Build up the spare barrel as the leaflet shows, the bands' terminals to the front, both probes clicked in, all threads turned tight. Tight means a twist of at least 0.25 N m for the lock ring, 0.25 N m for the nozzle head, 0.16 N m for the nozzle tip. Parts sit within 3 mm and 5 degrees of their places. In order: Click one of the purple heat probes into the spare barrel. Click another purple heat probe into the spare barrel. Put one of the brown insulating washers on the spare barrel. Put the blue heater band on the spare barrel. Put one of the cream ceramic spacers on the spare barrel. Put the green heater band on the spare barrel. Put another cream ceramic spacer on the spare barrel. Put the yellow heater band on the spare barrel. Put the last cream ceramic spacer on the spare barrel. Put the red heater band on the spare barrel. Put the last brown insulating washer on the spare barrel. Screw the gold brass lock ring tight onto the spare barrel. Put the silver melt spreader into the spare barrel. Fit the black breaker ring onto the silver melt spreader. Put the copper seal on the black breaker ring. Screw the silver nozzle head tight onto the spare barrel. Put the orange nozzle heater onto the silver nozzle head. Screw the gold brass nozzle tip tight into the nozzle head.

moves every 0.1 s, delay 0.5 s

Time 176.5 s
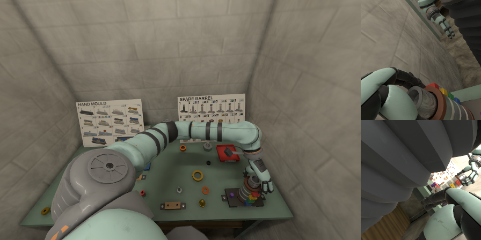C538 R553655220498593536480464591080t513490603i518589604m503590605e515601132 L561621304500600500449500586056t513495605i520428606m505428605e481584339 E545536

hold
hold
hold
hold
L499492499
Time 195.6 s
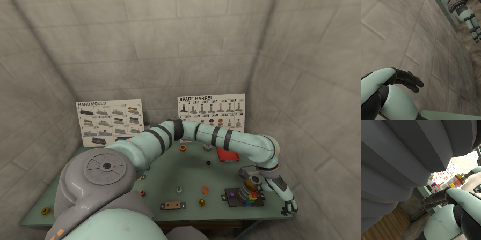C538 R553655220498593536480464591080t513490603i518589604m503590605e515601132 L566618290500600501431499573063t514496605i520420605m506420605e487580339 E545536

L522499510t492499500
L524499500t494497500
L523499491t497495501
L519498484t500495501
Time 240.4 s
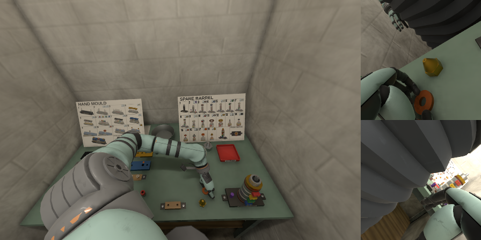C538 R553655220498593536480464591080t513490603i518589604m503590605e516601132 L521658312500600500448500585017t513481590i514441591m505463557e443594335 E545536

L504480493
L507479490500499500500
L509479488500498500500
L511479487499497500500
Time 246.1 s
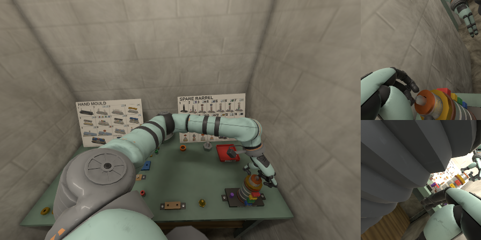C538 R553655220498593536480464591080t513490603i518589604m503590605e515601132 L562614304496600498428498569028t513488590i513433591m505464562e479577343 E545536

hold
hold
hold
Lt500501503i500497504m500500503
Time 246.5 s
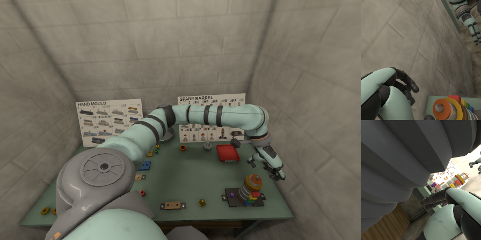C538 R553655220498593536480464591080t513490603i518589604m503590605e515601132 L562602305497600499428498569028t513488590i513433591m505464562e480569345 E545536

Lt501507509i501490511m499496519
Lt501514513i502483513m499476537
Lt498519510i504482508m500456538
Lt499515505i505491503m501455524
Li502496499
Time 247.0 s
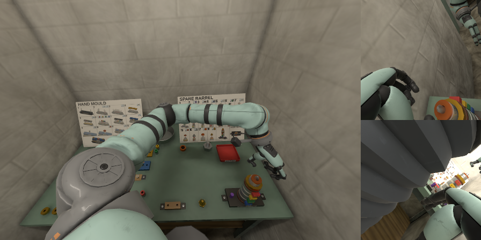C538 R553655220498593536480464591080t513490603i518589604m503590605e515601132 L562601305496600499428498569028t513488590i513433591m505464562e481568345 E545536

Lt500504499i503499500m501483500
hold
hold
hold
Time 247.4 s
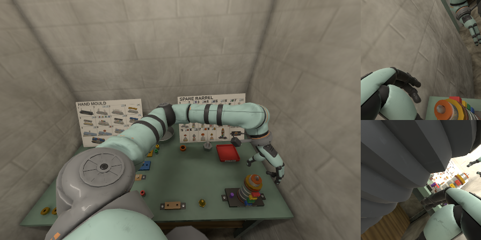C538 R553655220498593536480464591080t513490603i518589604m503590605e515601132 L562601305496600499428498569069t513505604i516413605m504435603e481568345 E545536

L495497510500496500500t500493501i500503501m500503500
L490496522500492500500t500491501i500509501m500509500
L485500533500489499500t500492501i500511501m500511500
L482506541501487499500t500494500i500504500m500505500
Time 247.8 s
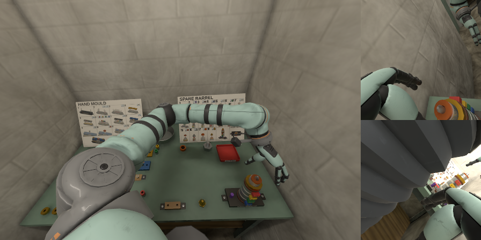C538 R553655220498593536480464591080t513490603i518589604m503590605e515601132 L562601305496600499428498569081t513510603i519412605m505411605e481568345 E545536

L481509545501485500500i500503499m500504500
L481511545500485500500t500492501i500501500m500503500e468505501
L481513544501485499500t500499500i500501500m500502500
L482515543501485500500
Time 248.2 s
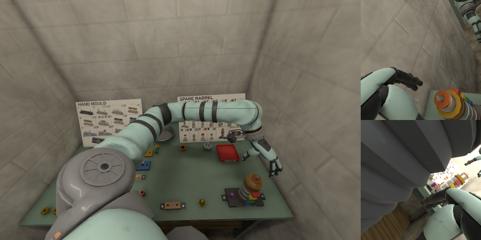C538 R553655220498593536480464591080t513490603i518589604m503590605e515601132 L560601311497600498423499563075t513504604i520418606m505416605e476567346 E545536

L482516542501485500500i500501500
L482518542501485500500
L482520541501485500500
L483522539501485500500
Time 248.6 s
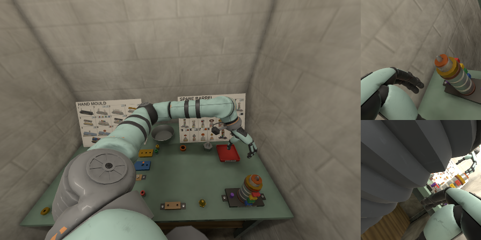C538 R553655220498593536480464591080t513490603i518589604m503590605e516601132 L552606331498600498410500544063t513497605i520422605m505422605e462569347 E545536

L484525537501485500500
L485528536502484500500
L487533532502484500500
L489536526501485499500
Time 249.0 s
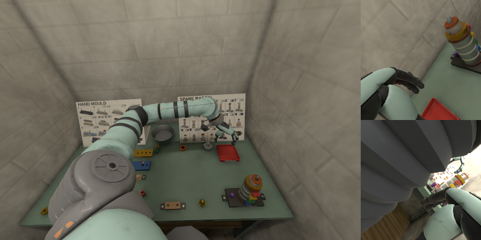C538 R553655220498593536480464591080t513490603i518589604m503590605e516601132 L543614350499600498403499522064t513499604i520423605m505422605e451570346 E545536

L493533517501488499500
L497527508501491500500
L499515502501495500500
L500504499501498500500
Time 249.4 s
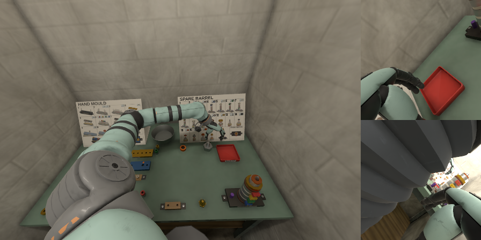C538 R553655220498593536480464591080t513490603i518589604m503590605e516601132 L536627367499600499400499499064t513499604i520423605m505422605e446574344 E545536

L500499498
hold
L500499499
L500506499
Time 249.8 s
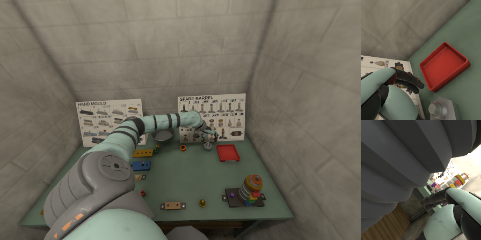C538 R553655220498593536480464591080t513490603i518589604m503590605e516601132 L533641374500600499402500482064t513499604i520423605m505422605e446581342 E545536

L500514499
L500518499501500500500
L500518499
L500514500
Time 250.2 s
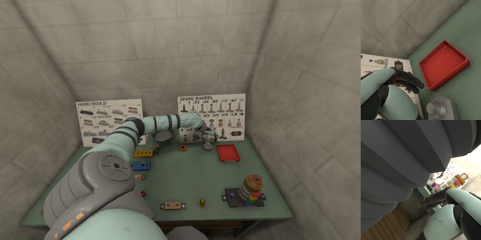C538 R553655220498593536480464591080t513490603i518589604m503590605e516601132 L533641374500600500402500481064t513499604i520423605m505422605e446582342 E545536

L500509499
L500504499
L500500499
hold
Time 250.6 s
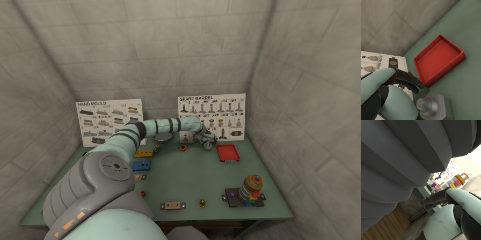C538 R553655220498593536480464591080t513490603i518589604m503590605e516601132 L533648374500600500402500481064t513499604i520423605m505422605e447585340 E545536

hold
Lt500497500i500502500m500503500
Lt500494500i500504500m500505500
Li500504500m500505500
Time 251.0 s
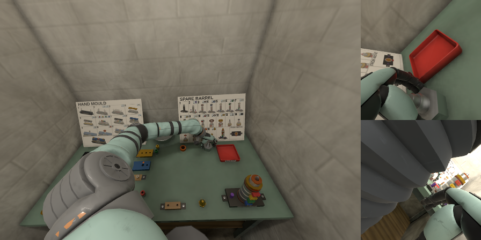C538 R553655220498593536480464591080t513490603i518589604m503590605e516601132 L533652374500600500402500481064t513499604i520423605m505422605e448588339 E545536

Lt500495500i500504500m500505500
Lt500495500i500504500m500505500
Lt500495500i500504500m500505500
Lt499500500i500505500m500505500
Li500505500m500505500
Lt500501500i500505500m500505500
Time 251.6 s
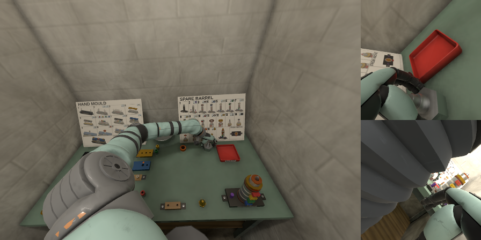C538 R553655220498593536480464591080t513490603i518589604m503590605e516601132 L533652374500600500402500481056t513494604i520426605m505426605e448588339 E545536

Li500505500m500499500
Lt500495500i500501500m500502500
Lt500486499i500504499m500505498
Lt501478497i500508498m500510497
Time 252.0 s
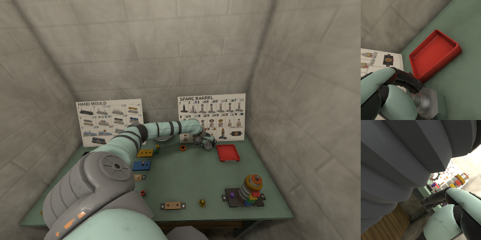C538 R553655220498593536480464591080t513490603i518589604m503590605e516601132 L533652374500600500402500481048t513492604i520431605m505432605e448588339 E545536

Lt501478497i499510499
Lt501478496i499511498m500511497
hold
hold
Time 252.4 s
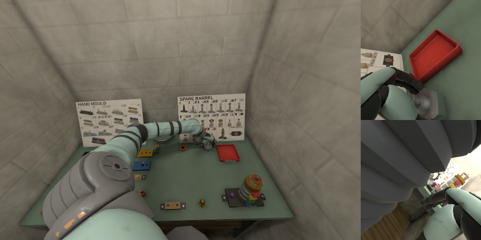C538 R553655220498593536480464591080t513490603i518589604m503590605e516601132 L533652374500600500402500481046t513492604i520434606m505434605e448588339 E545536

Lm499511498
hold
L501497499
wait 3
L500486498500499500500
L501473497500497500500
L502464494500492500500
L504458489500486500500
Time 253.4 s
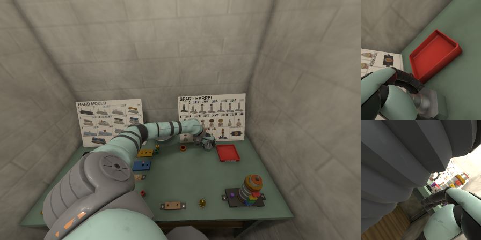C538 R553655220498593536480464591080t513490603i518589604m503590605e516601132 L534652374500600500402500481043t513490604i520434605m505434605e449588339 E545536

L507455481500485500500
L510455474500487500500
L512458468500489500500
L514461465499490500500
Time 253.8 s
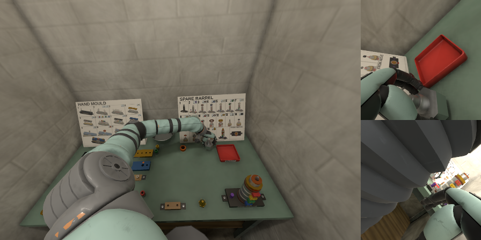C538 R553655220498593536480464591080t513490603i518589604m503590605e516601132 L534645373500600500403500478043t513490604i520434605m505434605e447585340 E545536

L515464462499491500500
L516467460500492500500
L517469458500493500500
L517471456499493501500
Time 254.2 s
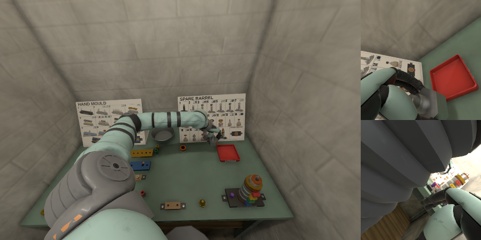C538 R553655220498593536480464591080t513490603i518589604m503590605e516601132 L537627365500600501409500458043t513490604i520434605m505434605e444576343 E545536

L517474455499493501500
L518476454500493500500
L519479453500493500500
L518482453499494501500
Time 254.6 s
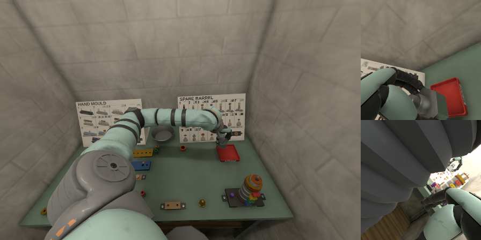C538 R553655220498593536480464591080t513490603i518589604m503590605e516601132 L544612348500600501416501446043t513490604i520434605m505434605e449572345 E545536

L518485452499494501500
L518490453500494500500
L514499463500495500500
L509506475500497500500
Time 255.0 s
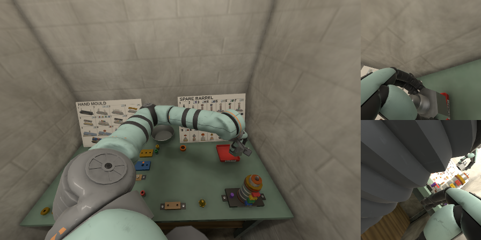C538 R553655220498593536480464591080t513490603i518589604m503590605e515601132 L552602329501600501423501436043t513490604i520434605m505434605e465569347 E545536

L503505487e512506493
Le503505498
hold
hold
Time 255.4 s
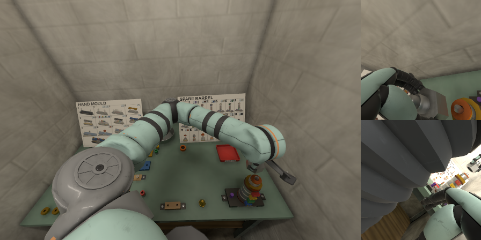C538 R553655220498593536480464591080t513490603i518589604m503590605e515601132 L560598309500600501429500430043t513490604i520434605m505434605e487563344 E545536

hold
L500498499500499500500
L499502499
L499508499500500501500
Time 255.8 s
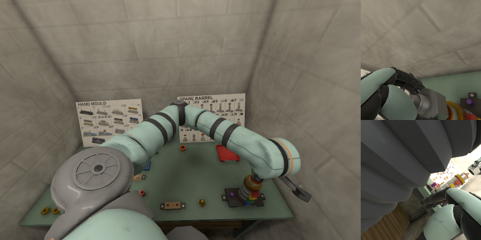C538 R553655220498593536480464591080t513490603i518589604m503590605e515601132 L562600304500600501430500428043t513490604i520434605m505434605e494563341 E545536

L499512500501500502500
L498513500501500502500
L499512500
L499510499
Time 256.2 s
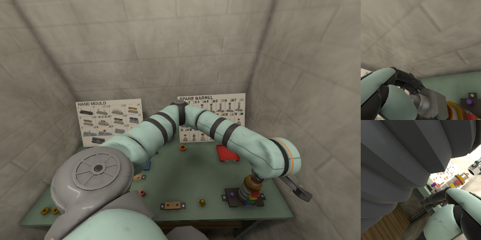C538 R553655220498593536480464591080t513490603i518589604m503590605e515601132 L562601304500600500431500428043t513490604i520434605m505434605e494563341 E545536

L499506499
L499501499
L499499499
hold
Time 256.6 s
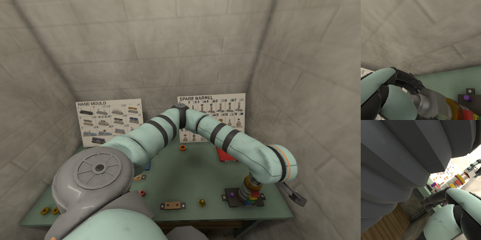C538 R553654220498593536480464591080t513490603i518589604m503590605e515601132 L562607304497600501431499428043t513490604i520434605m505434605e494567340 E545536

hold
L500499498500521501500
L500498498500543501500
L499498498499550500500
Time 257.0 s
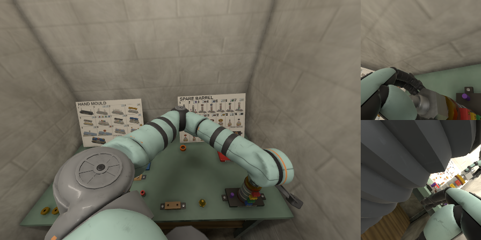C538 R553654220498593536480464591080t513490603i518589604m503590605e516601132 L562609304497600501431499428043t512490604i520435605m505435605e494569339 E545536

L499498498499547499500
L499498498500528499500
L500498499500510499500
L500498499
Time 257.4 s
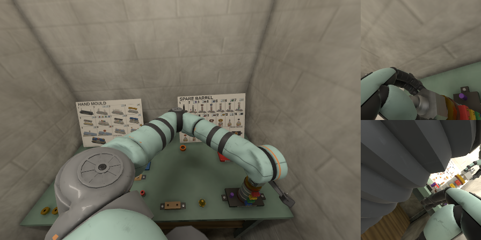C538 R553655220498593536480464591080t513490603i518589604m503590605e515601132 L562609304496600502417498445043t511490604i519435605m505435605e491571340 E545536

hold
L500499499t502483498i499507500m500508498
L501498500t501494500i500502500m500503500
L503498502t500501500i500499500m500499500
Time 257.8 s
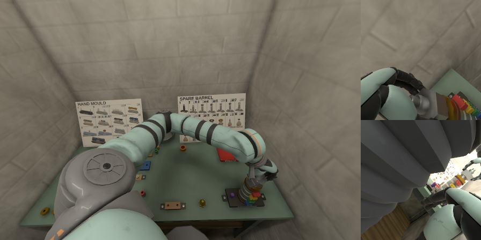C538 R553654220498593536480464591080t513490603i518589604m503590605e516601132 L562609303499600503400499496043t512491604i519435605m505435605e479575343 E545536

L506498509500498501500t500501500
L510498516500496501500t499500500i500497500m500497500
L516499517500496500500t499499500i500497500m500496500
L521499512500496500500t499499500i500494500m500492500
L524499504500496500500t501501500i500490500m500489500
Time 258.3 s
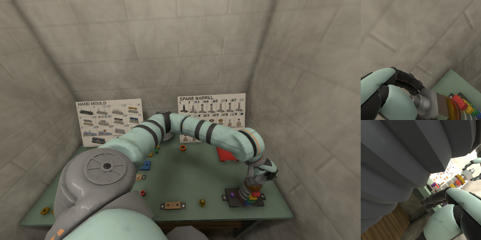C538 R553654220498593536480464591080t513490603i518589604m503590605e516601132 L562609304499600503400500497045t513492605i519435605m505435606e478575343 E545536

L524499495501496500500t504500501m500492500
L519498487501496500500t506500501
L512498481500496499500t509499501
L503498478500496499500t512501501
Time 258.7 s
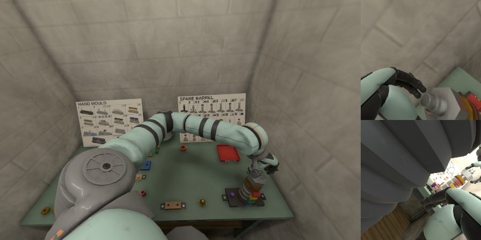C538 R553654220498593536480464591080t513490603i518589604m503590605e516601132 L567609310499600503400499492056t510500604i519432605m505432606e480574343 E545536

L495499478500495500500t513505500
L486500482500495500500t510508500
L481499489501496499500t505509499
L479499497500496500500t501509499
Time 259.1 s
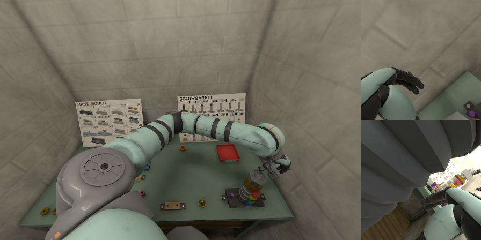C538 R553654220498593536480464591080t513490603i518589604m503590605e515601131 L576609308498600503401498487062t505497604i519423605m505423606e488574340 E545536

L479499504500496500500t498507499
L482499511500497500500t496506499
L486500517500497501500t495504499
L493499520500497501500t494501499
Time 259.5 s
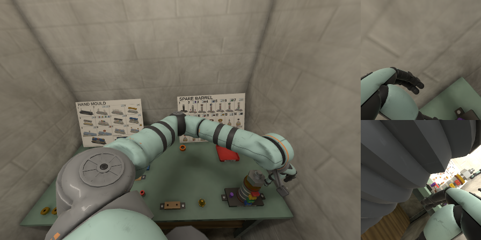C538 R553655220498593537480464591080t513490603i518589604m503590605e515601132 L573609301498600503402499481061t519496605i519423605m505423606e491575339 E545536

L500499522500497500500t492498500
L508499520500496500500t491496500
L515498516500496500500t492493501
L520499508500496500500t496492501
